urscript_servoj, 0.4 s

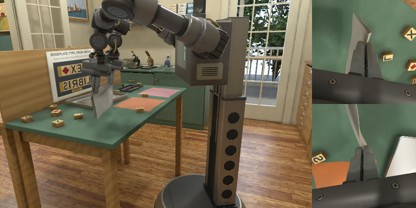R joints 121 0 -115 104 -64 15 116, 496 -24 177, 17 -4 -99, 96 -23 17, 2. L joints 115 23 -110 107 -70 10 69, 542 160 177, 17 -4 -99, 96 -23 17, 2. Torso joints 682. Base. Camera 372 1112 384, -9 -96 -28, -99 10 -1
servoj([2.1077, -0.0056, -2.0010, 1.8093, -1.1096, 0.2701, 2.0269]) # right
rq_move(251) # right
servoj([2.0002, 0.4068, -1.9248, 1.8612, -1.2218, 0.1658, 1.2106]) # left
rq_move(250) # left
set_torso([0.682])
set_base([0.000, 0.000, 0.0000])

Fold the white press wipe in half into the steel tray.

servoj([2.1085, -0.0005, -2.0009, 1.8155, -1.1097, 0.2672, 2.0270]) # right
rq_move(255) # right
servoj([2.0000, 0.4041, -1.9243, 1.8606, -1.2224, 0.1650, 1.2131]) # left
rq_move(255) # left
set_base([-0.001, 0.000, -0.1526])
